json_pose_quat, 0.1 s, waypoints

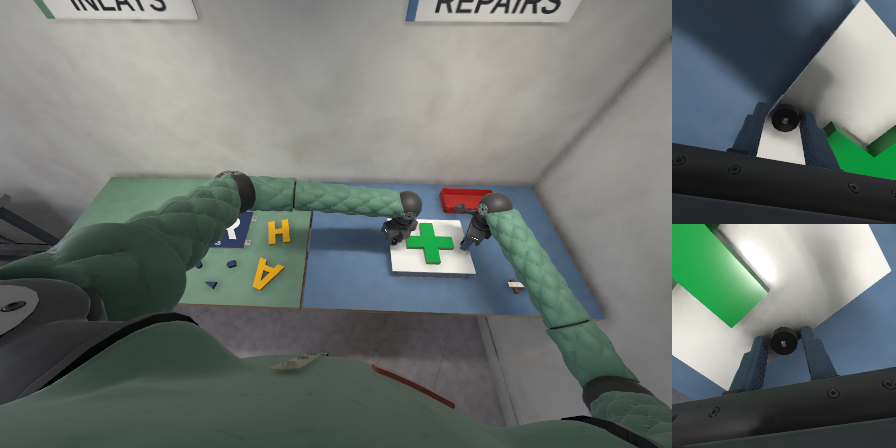R 703 -349 65, 0 0 -100, 95 -31 0, 37. L 654 -90 63, 0 1 -100, 57 -82 -1, 37. Base. Camera 136 12 858, 56 13 -82, 22 -98 0
{"right": {"position": [0.703, -0.349, 0.065], "rotation": [0.002, -0.810, -0.586, 0.000], "gripper": 0.037}, "left": {"position": [0.654, -0.090, 0.063], "rotation": [0.003, -0.955, -0.298, 0.000], "gripper": 0.037}, "base": [0.000, 0.000, 0.000]}

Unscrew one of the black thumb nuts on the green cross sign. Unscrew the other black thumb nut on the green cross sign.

{"right": {"position": [0.702, -0.348, 0.065], "rotation": [0.000, -0.879, -0.476, 0.002]}, "left": {"position": [0.655, -0.089, 0.064], "rotation": [0.003, -0.985, -0.170, 0.002]}, "base": [0.000, 0.001, 0.000]}
